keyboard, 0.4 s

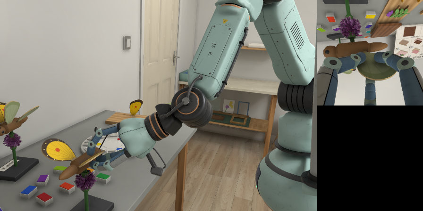R -133 296 550, -84 54 9, -43 -55 -72, 18, tips 0 -17 147, 14 8 147, -15 9 147. Base. Camera 1299, 1 29 96, 100 -4 0

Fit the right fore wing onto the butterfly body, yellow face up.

> d32 r22 s3 z20 thumb 0 -10 0 index 9 5 1 middle -9 4 0
